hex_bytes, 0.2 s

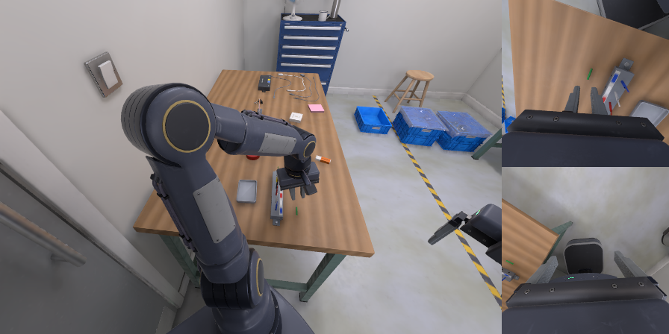R 419 405 140, 0 100 0, 56 0 -83, 110. L 150 524 393, 18 98 4, -98 18 -11, 20. Camera 1396, 0 71 70, 100 0 0

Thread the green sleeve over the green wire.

8008008008008008000008697F48C96EF6669FAD07
